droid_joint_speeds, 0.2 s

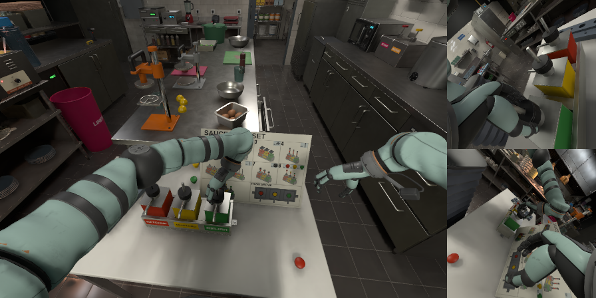R joints 38 74 -36 108 126 -76 -21, 416 -263 287, 0 0 -100, 26 97 0, 44, tips 12 11 105, 18 67 106, 3 67 106. L joints 77 13 -79 52 152 -145 -103, 441 63 188, -1 -1 -100, 82 -58 -1, 42, tips 14 -11 105, 20 -65 105, 5 -65 106. Torso joints 381. Base. Head 6 41. Camera 87 6 720, 74 8 -67, 10 -100 0

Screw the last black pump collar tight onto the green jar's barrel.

[0.01, 0.01, 0.00, 0.00, 0.01, -0.01, 0.01, 0.45, 0.000, 0.000, 0.000, 0.000, 0.000, 0.000, 0.000, 0.000, 0.000, 0.10, 0.02, -0.21, 0.18, -0.11, 0.08, -0.43, 0.67, 0.000, 0.000, 0.000, 0.000, 0.000, 0.000, 0.000, 0.000, 0.000, -0.005, 0.000, 0.000, 0.00, 0.00, 0.00]
